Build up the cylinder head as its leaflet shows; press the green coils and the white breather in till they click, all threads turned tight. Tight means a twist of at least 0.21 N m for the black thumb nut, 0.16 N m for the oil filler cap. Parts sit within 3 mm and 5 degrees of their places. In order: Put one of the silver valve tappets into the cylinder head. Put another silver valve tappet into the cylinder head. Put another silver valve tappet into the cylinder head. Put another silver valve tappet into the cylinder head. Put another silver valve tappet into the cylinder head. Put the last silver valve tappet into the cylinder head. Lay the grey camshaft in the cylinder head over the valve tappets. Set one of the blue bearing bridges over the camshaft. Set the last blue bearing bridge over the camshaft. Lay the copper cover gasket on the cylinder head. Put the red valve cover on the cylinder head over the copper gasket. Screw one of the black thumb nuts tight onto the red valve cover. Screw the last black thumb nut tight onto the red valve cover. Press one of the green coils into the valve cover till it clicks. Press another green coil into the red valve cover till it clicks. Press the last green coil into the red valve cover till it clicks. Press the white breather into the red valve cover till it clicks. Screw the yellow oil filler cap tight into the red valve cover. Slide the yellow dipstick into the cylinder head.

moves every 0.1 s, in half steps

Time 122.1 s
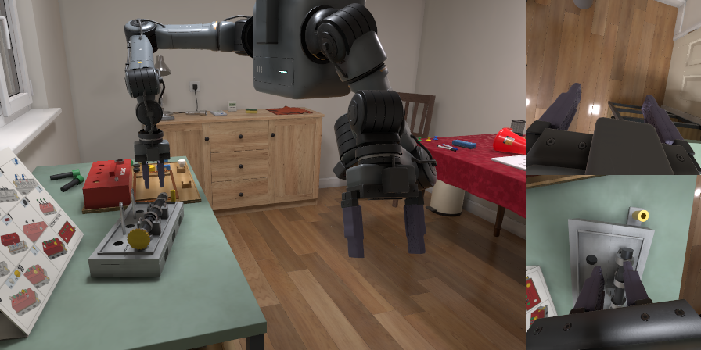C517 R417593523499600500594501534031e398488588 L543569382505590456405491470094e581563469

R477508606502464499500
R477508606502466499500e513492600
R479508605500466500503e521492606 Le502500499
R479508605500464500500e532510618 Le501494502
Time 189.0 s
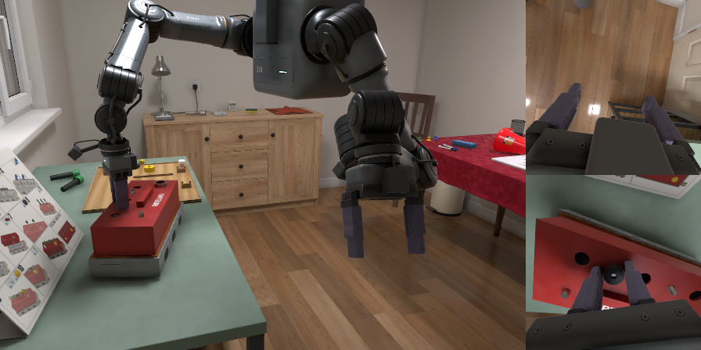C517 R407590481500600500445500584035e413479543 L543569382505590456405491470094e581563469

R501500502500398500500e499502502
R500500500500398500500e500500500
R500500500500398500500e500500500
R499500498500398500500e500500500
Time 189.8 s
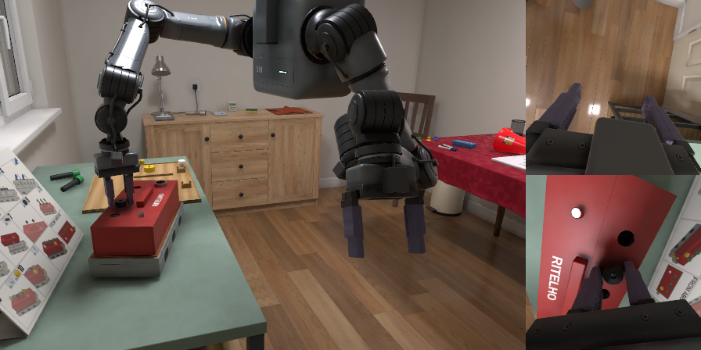C517 R407590481500600500422500437035e413479543 L543569382505590456405491470094e581563469

R500500500500398500500e501498498
R500500500500422500500
R500500500500464500500
hold
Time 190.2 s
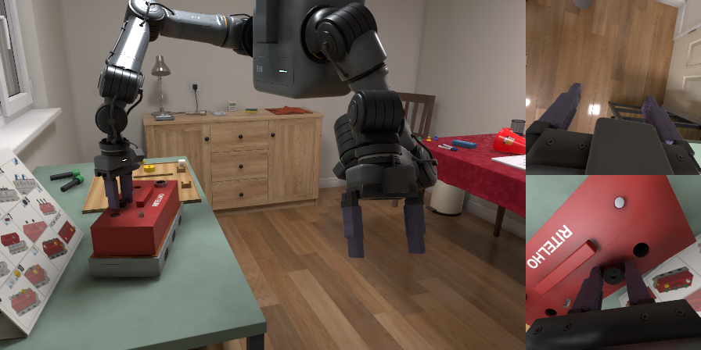C517 R407590481500600500458500409035e413478543 L543569382505590456405491470094e581562469

hold
R500500500500500500489
hold
hold
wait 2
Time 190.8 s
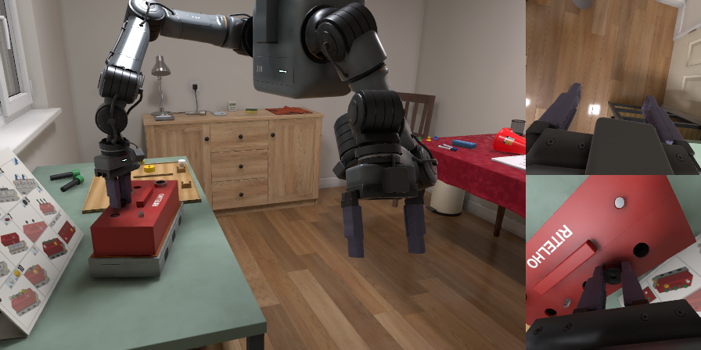C517 R407590481500600500458500409026e413478543 L543569382505590456405491470094e581562469

hold
R500500500500524500500
R500500500500566500497
R500500500500594500500
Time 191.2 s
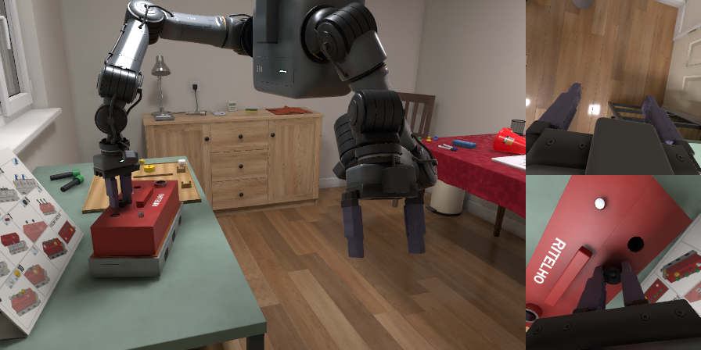C517 R407590481500600500430500428026e412480544 L543569382505590456405491470094e581562469

R500500500500600500500
R500500500500602500500
R500500500500602500500
R500500500500602500500
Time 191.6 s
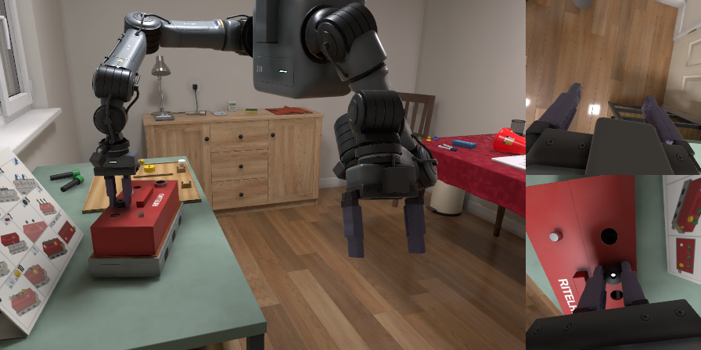C517 R407590481500600501401500489026e410487546 L543569382505590456405491470094e581562469

R500500500500602500500
R500500500500602500500
R500500500498602501500
R500500500498602501500e496510507
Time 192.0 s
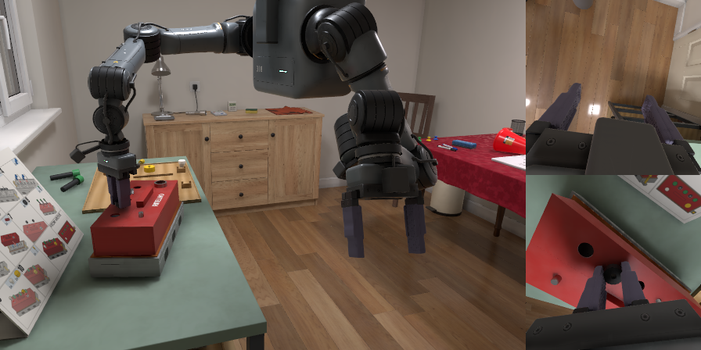C517 R407590481500600500429500570026e409493549 L543569382505590456405491470094e581562469

R500500500500602500500e499502498
R500500500500602500500e501498502
R500500500500602500500e500500500
R500500500499602498500e498502501
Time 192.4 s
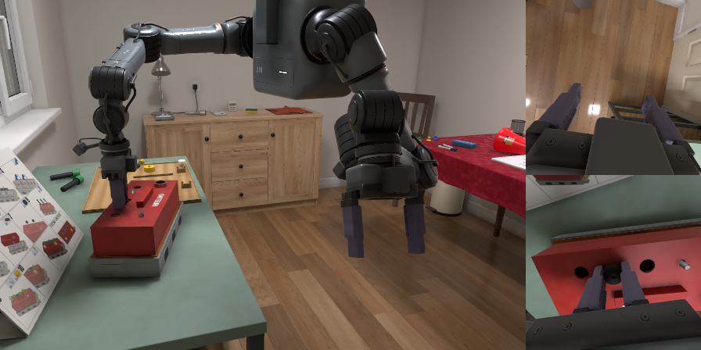C517 R407590481500600500499500600026e409493549 L543569382505590456405491470094e581563468

R500500500499602498500e499494498
R500500500500604500500
R500500500500604500500e499502498
R500500500500602500500e500498500
